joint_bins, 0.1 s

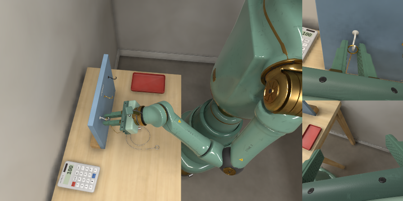R joints -15 58 45 107 -111 96 -66, 397 -475 1138, 60 48 -64, 60 -80 -3, 110. L joints 6 19 -15 116 7 -62 -132, 535 254 985, 90 7 -42, 7 -100 0, 18. Torso joints 408. Camera 361 545 1710, 3 -48 -88, -99 -14 4

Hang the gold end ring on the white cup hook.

128 128 128 128 128 128 128 255 128 128 128 128 128 128 128 104 128
